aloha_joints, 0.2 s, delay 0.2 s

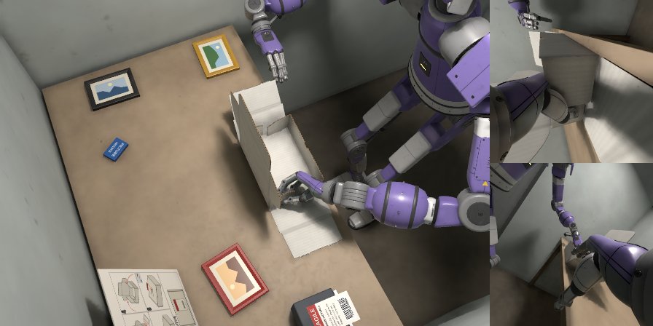R joints 19 50 -3 84 122 -84 -101, 359 -268 860, 9 56 -83, 4 83 56, 96, tips 15 -13 123, 21 105 125, 4 107 125, -12 107 121. L joints 46 49 -53 100 68 -19 -88, 522 128 833, 80 -7 -60, 9 100 1, 0, tips 15 -37 124, 21 -49 125, 4 -50 125, -13 -49 121. Torso joints 465. Base. Camera 835 549 2092, -18 -41 -90, -91 41 0
[0.803, 0.850, -0.919, 1.744, 1.186, -0.333, -1.531, 0.00, 0.015, -0.037, 0.124, 0.021, -0.049, 0.125, 0.004, -0.050, 0.125, -0.013, -0.049, 0.121, 0.337, 0.865, -0.059, 1.466, 2.126, -1.467, -1.756, 1.00, 0.015, -0.013, 0.123, 0.021, 0.105, 0.125, 0.004, 0.107, 0.125, -0.012, 0.107, 0.121, 0.465, 0.000, 0.000, 0.000]

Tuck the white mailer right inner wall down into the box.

[0.791, 0.851, -0.928, 1.738, 1.191, -0.292, -1.565, 0.00, 0.017, -0.067, 0.110, 0.017, -0.023, 0.110, 0.005, -0.047, 0.124, -0.011, -0.044, 0.119, 0.806, 0.722, -0.261, 1.044, 2.019, -1.646, -1.741, 1.00, 0.015, -0.013, 0.123, 0.021, 0.105, 0.125, 0.004, 0.107, 0.126, -0.012, 0.107, 0.121, 0.465, 0.000, 0.000, 0.000]
